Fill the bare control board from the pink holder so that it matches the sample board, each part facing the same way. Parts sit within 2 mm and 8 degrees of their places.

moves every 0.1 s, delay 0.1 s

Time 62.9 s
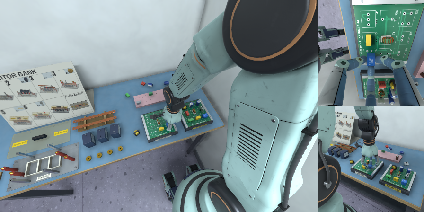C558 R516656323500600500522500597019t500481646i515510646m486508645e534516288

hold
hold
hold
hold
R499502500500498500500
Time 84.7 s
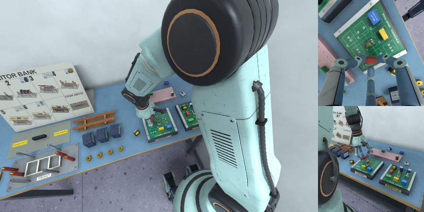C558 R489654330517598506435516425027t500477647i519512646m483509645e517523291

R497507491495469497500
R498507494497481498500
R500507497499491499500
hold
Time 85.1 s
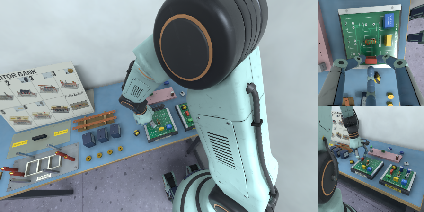C558 R488657326519598507477511403027t500477647i519512646m483509645e514524290

hold
R500500500500500500500
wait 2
R499502501499499501500
R499504501
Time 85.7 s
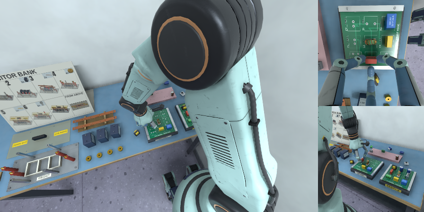C558 R488658325519598507480511403027t500477647i519512646m483509645e514524291

R500504500499499500500
R500503500
R500502500
R500502500
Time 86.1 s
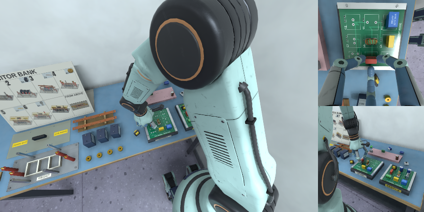C558 R488659325518598506481510402027t500477647i519512646m483509645e513525292

hold
R500501500
R500501500
hold
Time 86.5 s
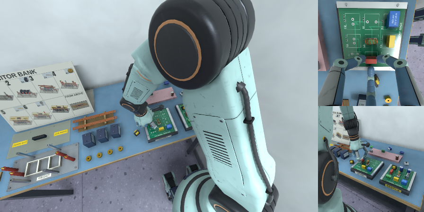C558 R488660325518598506481510402027t500477647i519512646m483509645e513525292

hold
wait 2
R500501500
Rt500502499i498498499
Rt500501500i499499500
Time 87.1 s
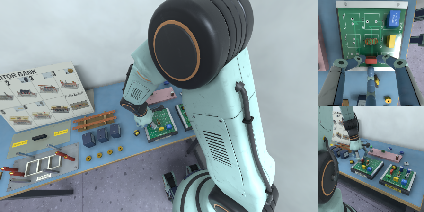C558 R488660325518598506481510402027t500477647i519512646m483509645e513525292

Rt500499500i501501500m499501500
Rt500496500i503502500m497502500
hold
hold
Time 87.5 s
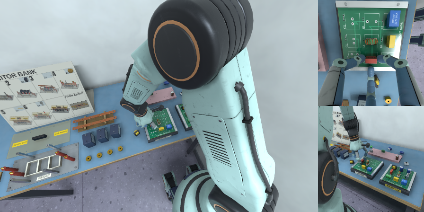C558 R488660325518598506481510402031t500475647i521513646m482510645e513526292

Ri501500500m497502501
R500496500i501500500m497502501
R500492500m497502501
R500488500
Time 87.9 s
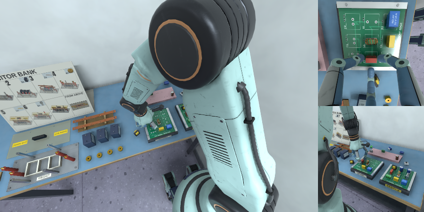C558 R488659325518598506481510402035t500474647i522514646m479512646e513525292

R500486500
R500487500
R500490500
R500494500
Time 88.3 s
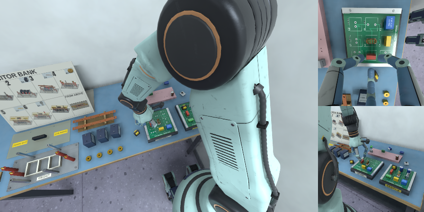C558 R488654325518598506481510402037t500474647i523514646m478513646e516522289

hold
hold
R500500500
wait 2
R498497502501503500500
R496494506501508501500t500494500i506503500m494504500
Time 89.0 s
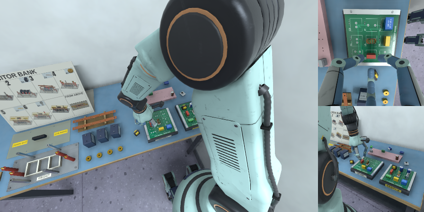C558 R488653325518598506481510402037t500474647i523514646m478513646e517521288

R491492515503519503500t500493500
R486493524504530504500
R483497530505539505500
R480500534506544505500
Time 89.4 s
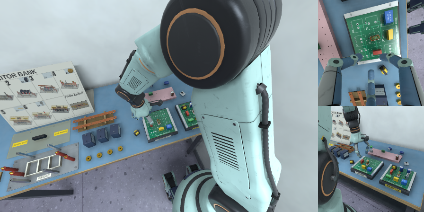C558 R484650331517598505455513412049t500467647i528516646m473516646e516522290

R479502536506546505500
R479503535505547506500
R479503535505547506500
R479503535504546505500
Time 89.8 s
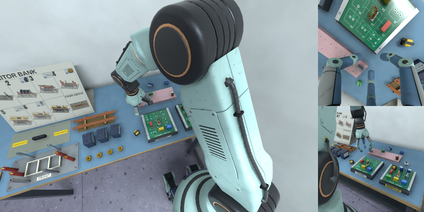C558 R476650347512599504408513462050t500467647i528517646m472517646e512530298

R479504535504547505500
R479504536503547505500
R479505535503547505500
R479507536502548504500
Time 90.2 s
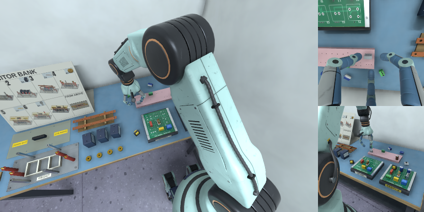C558 R467652362508600502405507530050t500467647i528517646m472517646e508539306

R479512535501546504500
R479517535501546504500
R482521530501541503500
R485522525501534503500
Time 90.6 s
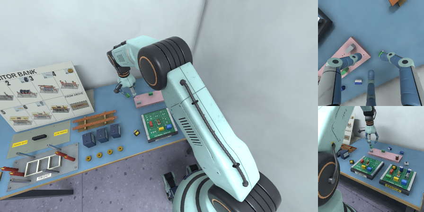C558 R458657377503600500447502585050t500467647i528517646m472517646e503555315

R491517516501520502500
R496511507501510501500
R498505502
hold
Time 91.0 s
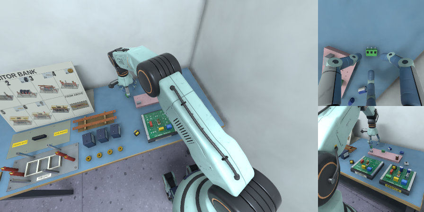C558 R453664384501600500480500598050t500467647i529517646m472517646e500568320

R500501500500500501500
hold
hold
hold
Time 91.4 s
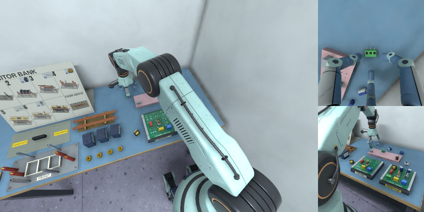C558 R453665385500600500480500598050t500467647i529517646m472517646e500568320

R500502500
R500505500
R500508500
R500510500
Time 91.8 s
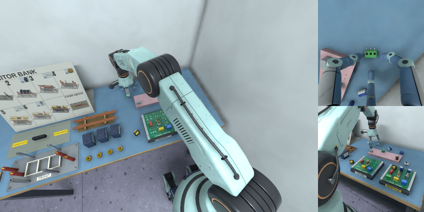C558 R453666385500600500480500598050t500467647i529517646m472517646e500568320

R500509500
R500508500
R500505500
R500503500
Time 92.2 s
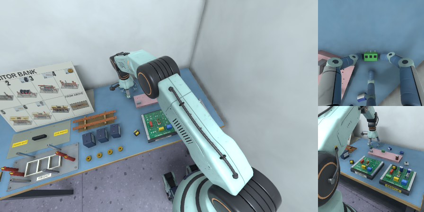C558 R453670385500600500480500598050t500467647i528517646m472517646e500571321

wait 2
Rt500511500i491494500m509494500
Rt500503499i497498499m503498499
Rt500505499i495497499m505497499
Rt500505498i495497498m505497498
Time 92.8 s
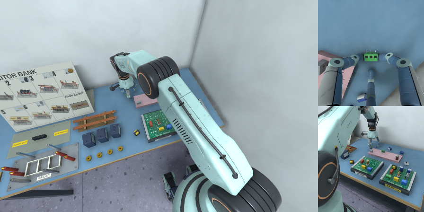C558 R453670385500600500480500598040t500471647i524514646m476514646e499571321

Ri495497499m505497499
R500500500500500500500
Rt500503500
hold
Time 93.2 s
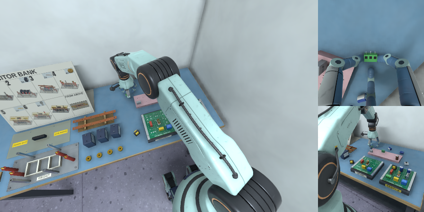C558 R453670384500600500480500598032t500474645i521512645m481511644e499571321

Ri498498499
Rt500503499i497497499
Rm501499500
hold
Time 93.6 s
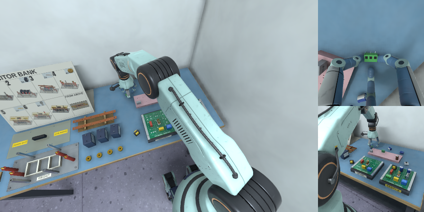C558 R453670384500600500480500598031t500475646i520513645m481511644e499571321

hold
hold
R502494499499503500500
R506486497497508499500
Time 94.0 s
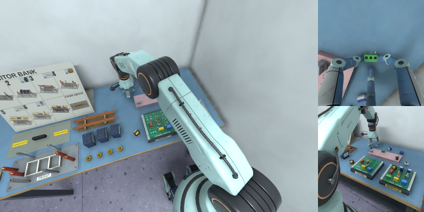C558 R453670384500600500481500598030t500475646i520513645m482510644e500571321

R515475494493518496500
R524468490489529493500
R532469487486538490500
R537477484485544486500
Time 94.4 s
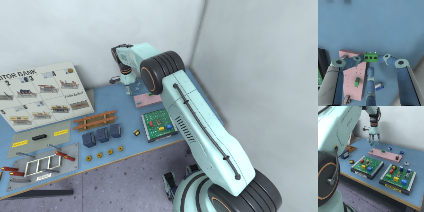C558 R461659381505599487513512598030t500475646i520513645m482510644e502566321

R538488483485546482500
R538497483485545479500
R538501483486543476500
R538503483487541473500t500503499i498496499
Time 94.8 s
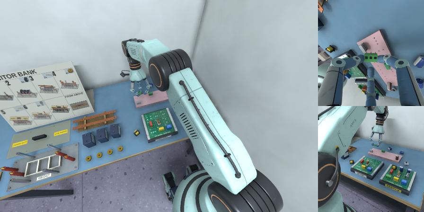C558 R477654372513591461575517564030t500475646i520513645m482510644e508567324

R539507483489540470500
R538512483490538468500
R533517484491532470500
R527520487493524475500
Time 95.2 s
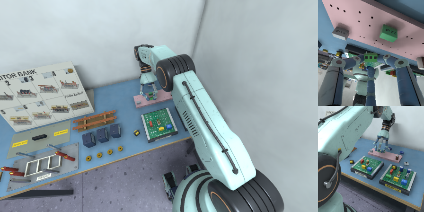C558 R493657364520576438598483511030t500475646i520512645m482510644e513575330

R517517492495515483500
R508511497498506491500
R502505499
R500502499500500499500
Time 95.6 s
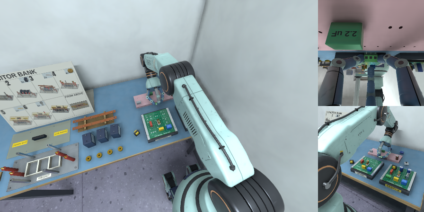C558 R500663361523567430593463494030t500475646i520512645m482510644e515583332

hold
hold
hold
R500502501501500501500
R500504502t500502500i499497500m499501501
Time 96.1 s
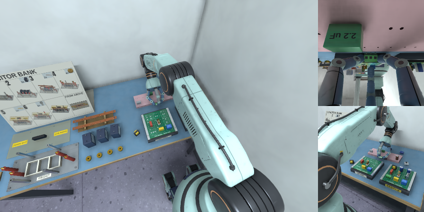C558 R500663361523567430593463494030t500475646i520512645m482510644e515584332

R500503503501500501500
R500501503
R499500503t500503499i498497499
R499500502i497497499
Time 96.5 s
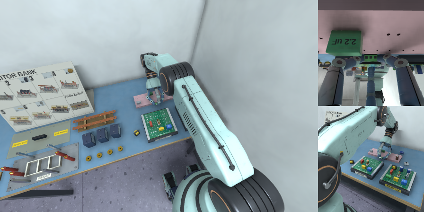C558 R500664362522568430593464494032t500475646i521512646m481511645e515585333

R499500502
hold
R500499502
R500499502501501500500
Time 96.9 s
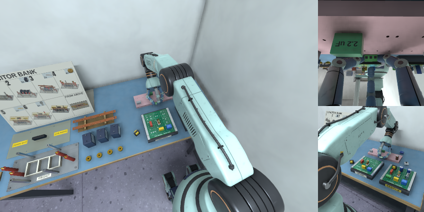C558 R499664363522568430593464494031t500475646i521512646m481511645e515586333

R500499501507501502500
R500499499513500504500
R500498498515500505500
R500498499516500505500
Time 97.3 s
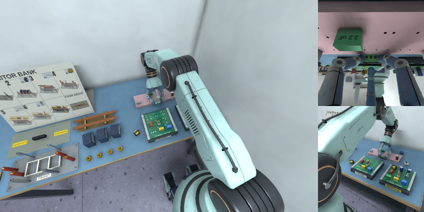C558 R499664363519577439594468489031t500475646i521512646m481511645e516577331

R500498499517500505500
R500499498517500505500
R501499498516500505500
R501499499516500505500
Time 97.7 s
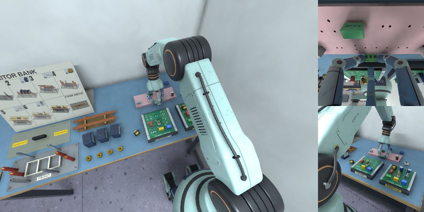C558 R499664363513590460596478483031t500475646i520512646m481511645e518558325

R500499499516500505500
R500500499516500505500
R500501499516500505500
R501501499515500505500
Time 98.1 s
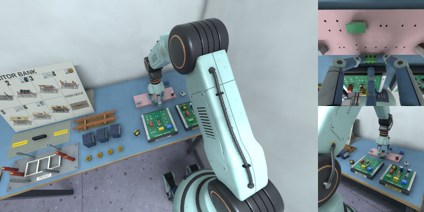C558 R499665363506598482597490479030t500476646i520512646m481511645e521545318

R501499498509500503500
R501498497
R501497498
R500495499
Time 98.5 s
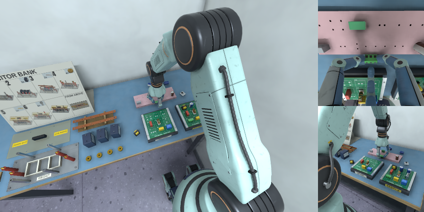C558 R499664363503600493598496479030t500476646i520511646m481511645e522538313

R500492499
R500490499t500501500i498498499
R500492499
R500494500
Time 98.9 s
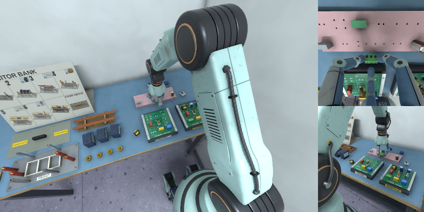C558 R499661362503600493598496479030t500476646i520511646m481511645e523536312

Rt500502500
hold
hold
R500499499
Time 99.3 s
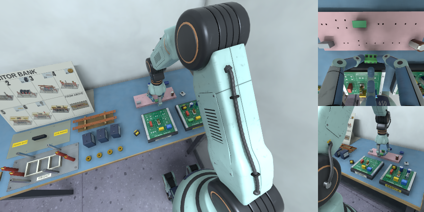C558 R500660362503600493598496479031t500475647i520512646m481511645e523536311

R501500498
R501504498
R501508498
R501510498
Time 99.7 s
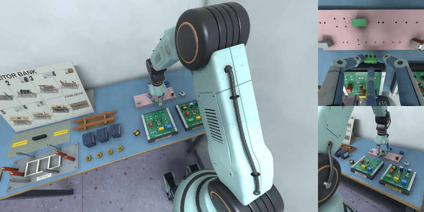C558 R500661362503600493598496479031t500475647i520512646m481511645e523536311

R500509499
R500506499
hold
hold
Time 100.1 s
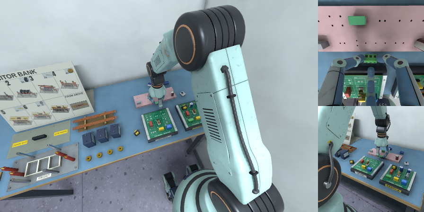C558 R500664361503600493598496479031t500475647i520512646m481511645e523537312

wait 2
R500501501
R499503502501500500500
R499502503
R499501503
R499500502
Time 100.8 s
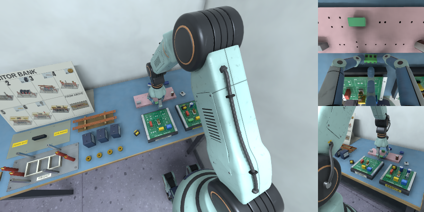C558 R500665362503600494598496479031t500475647i520512646m481511645e522538313

R499500502
R499500502
R500500502
R500500502
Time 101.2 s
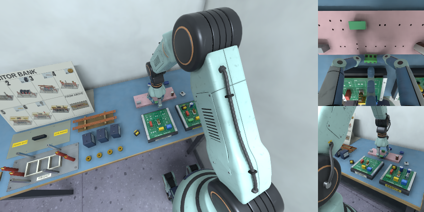C558 R499665363503600494598496479031t500475647i520512646m481511645e522538313

R499500502
hold
hold
R500500501
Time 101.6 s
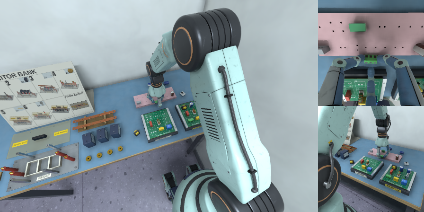C558 R499665363503600494598496479031t500475647i520512646m481511645e522539313

hold
R500499500
R501498498
R501497497
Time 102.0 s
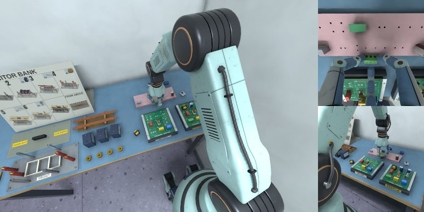C558 R499665364503600494598496479031t500475647i520512646m481511645e522539313

R501495498
R500492499
R500490499
R500492499
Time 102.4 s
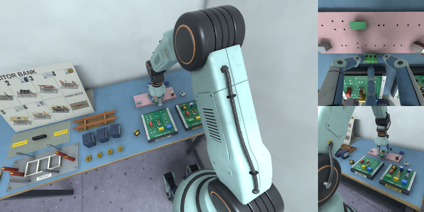C558 R499662363503600494598496479031t500475647i520512646m481511645e523537312

R500495500
R500497500
R500499500
hold
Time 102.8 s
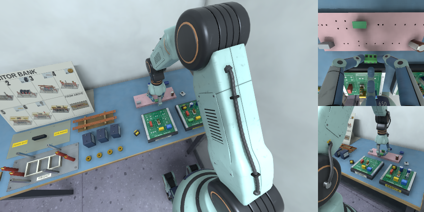C558 R499660363503600494598496479031t500475647i520512646m481511645e523535311

hold
R500496500500497500500
R499492499501492501500
R497487497503482502500
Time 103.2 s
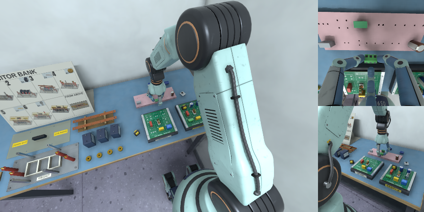C558 R499658363503600494598496482031t500475647i520512646m481511645e523535310

R495485495504471502500t500503499i499496499
R493485493506462502500
R492488493507457502500
R492491492507454500500
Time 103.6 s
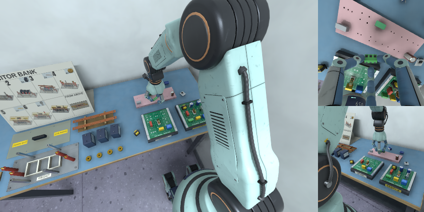C558 R497652360501600502596499528031t500475647i521512646m481511645e524530305

R492494492507454499500
R493496492508453498500
R493497493509454497500
R492498493509455495500
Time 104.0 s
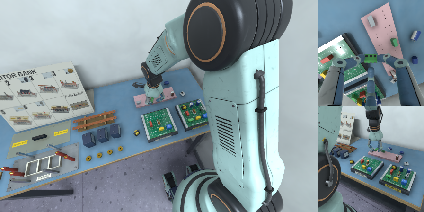C558 R493650357497599513556491582031t500475647i521512646m481511645e525525299

R492498492509454494500
R492499492509455493500
R492498492510455491500
R492498492510455490500
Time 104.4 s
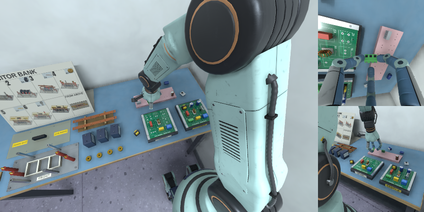C558 R490649355494597524490476597031t500475647i521512646m481511645e525522294

R492499492510456489500
R492500492511456488500
R493501492511457487500
R493501493511459487500
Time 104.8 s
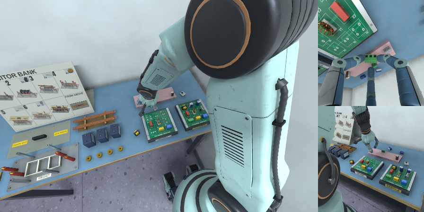C558 R486649352492594534430470564031t500475647i521512646m481511645e524520291

R493502494511462487500i498498499
R494502495508472489500
R497501497505483493500
R499501498503492496500
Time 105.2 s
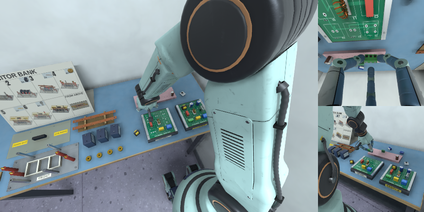C558 R484649349489590542404480520031t500475647i521512646m481511645e523520289

R500500500501498499500
hold
R500500500500500500500
hold
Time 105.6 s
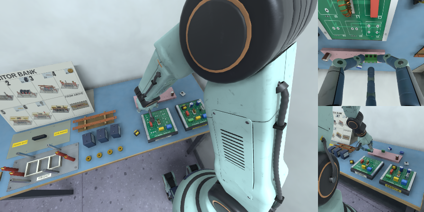C558 R484650349489590543403481515031t500475647i521512646m481511645e522520289

R500500500
B499500500
B491500500
B476500500
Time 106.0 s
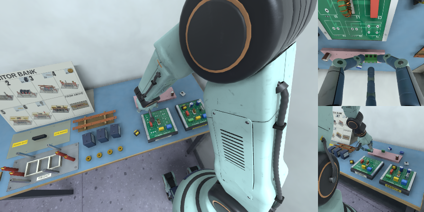C558 R484650349489590543403481515031t500475647i521512646m481511645e522520289

B461500500
B449499500
B445499500
B449500499
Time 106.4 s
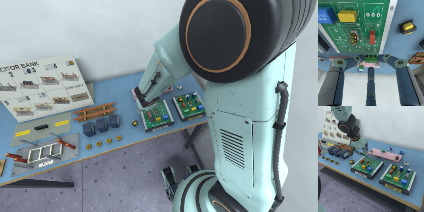C558 R484650349489590543403481515031t500475647i521512646m481511645e521520292

B458500499
B472500500
B488500500
hold
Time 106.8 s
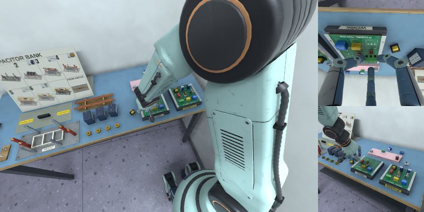C557 R483649350489590543403481515031t500475647i521512646m481511645e522520291

hold
hold
hold
hold
